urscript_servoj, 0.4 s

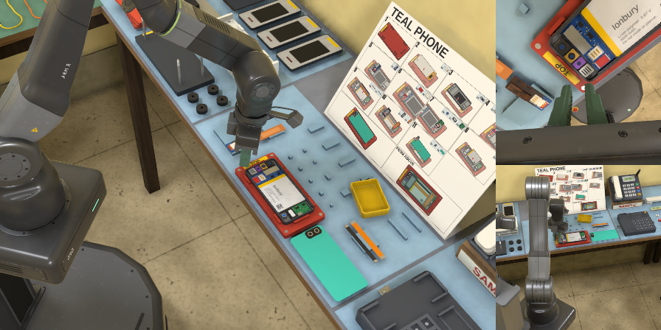R joints -33 40 91 3 53 25, 471 202 49, -10 -2 -100, 12 -99 1, 16. Torso joints 414. Base. Camera 696 -681 1087, -16 63 -76, 97 24 0
servoj([-0.5803, 0.7056, 1.5969, 0.0487, 0.9289, 0.4315])
rq_move(219)
set_torso([0.414])
set_base([0.000, 0.000, 0.0000])

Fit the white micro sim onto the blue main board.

servoj([-0.7344, 0.6418, 1.7805, -0.2006, 0.6707, 1.2448])
rq_move(202)
set_base([0.000, 0.000, -0.0005])
